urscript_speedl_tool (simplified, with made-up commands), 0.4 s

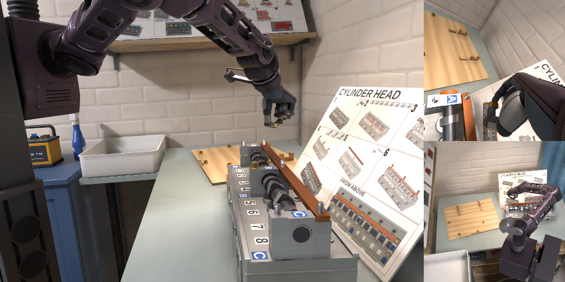R 151 117 674, 0 100 0, 71 0 70, 4, tips 15 26 91, 15 48 92, 6 38 52, -9 36 47, -18 35 43. Base. Camera 294, -1 21 98, 100 5 0

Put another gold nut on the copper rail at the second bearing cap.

speedl(in_tool([0.000, 0.001, 0.000, 0.00, 0.00, 0.00]), a=5)
rq_move(255)
set_thumb([0.000, 0.000, 0.000])
set_index([0.000, 0.000, 0.000])
set_middle([0.000, 0.000, 0.000])
set_ring([0.000, 0.000, 0.000])
set_little([0.000, 0.000, 0.000])
set_base([0.000, 0.000, -0.055])
